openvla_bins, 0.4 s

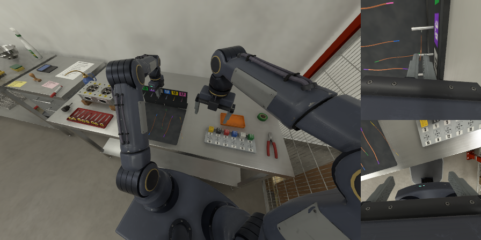R 125 -19 495, 0 60 80, 91 34 -25, 110. L -147 -176 818, 0 60 80, 39 -74 55, 8. Camera 1546, 0 -60 -80

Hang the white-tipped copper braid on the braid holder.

128 128 128 128 128 128 255 130 134 109 128 153 163 21
